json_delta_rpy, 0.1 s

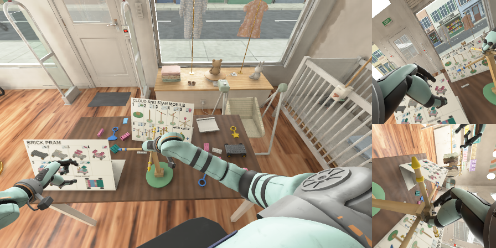R 493 -61 295, 57 -21 -80, 41 91 5, 11, tips 12 23 104, 13 57 105, 5 38 53. L 449 220 361, 23 -37 -90, -92 21 -32, 28, tips 12 -11 105, 13 -67 105, 5 -37 62. Base. Head -25 46. Camera 66 -32 858, 63 -29 -72, -42 -91 0

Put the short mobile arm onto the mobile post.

{"right": {"position": {"x": 0.2, "y": 0.8, "z": -2.4}, "grip": 0.00}}
